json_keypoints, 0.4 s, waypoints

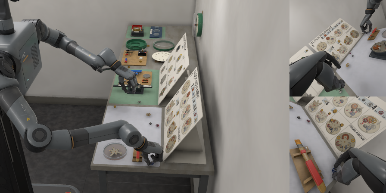R 673 -210 16, 1 0 -100, 91 42 1, 4, tips 17 31 123, 25 61 125, 6 43 75, -13 41 67. L 542 220 113, 22 -10 -97, -88 40 -24, 22, tips 16 -20 124, 26 -72 125, 6 -44 75, -13 -41 66. Base. Camera 684 -1330 1092, -3 84 -55, 100 5 1
{"right": {"points": [672.5, -210.3, 136.4, 662.1, -215.4, 16.3, 684.3, -205.3, 16.5], "thumb": [16.9, 31.3, 123.5], "index": [24.8, 61.3, 124.8], "middle": [5.6, 43.3, 74.5], "ring": [-13.1, 40.6, 66.5]}, "left": {"points": [515.5, 231.7, 229.4, 523.5, 228.3, 107.9, 560.6, 211.3, 118.1], "thumb": [16.3, -19.6, 123.7], "index": [25.8, -72.4, 125.0], "middle": [5.6, -43.8, 74.9], "ring": [-13.2, -40.7, 66.2]}, "base": [0.0, 0.0, 0.000]}

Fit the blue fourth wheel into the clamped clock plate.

{"right": {"points": [672.3, -211.0, 136.2, 664.2, -214.5, 16.1, 682.5, -206.1, 16.3], "thumb": [16.9, 36.3, 123.5], "index": [24.8, 57.2, 124.8], "middle": [5.6, 43.3, 74.6], "ring": [-13.3, 40.7, 66.6]}, "left": {"points": [515.9, 230.9, 229.4, 523.6, 227.6, 107.8, 561.3, 210.4, 118.1], "thumb": [16.4, -19.1, 123.7], "index": [25.5, -71.9, 124.7], "middle": [5.6, -44.0, 73.6], "ring": [-13.4, -40.6, 65.6]}, "base": [0.1, 0.0, 0.000]}
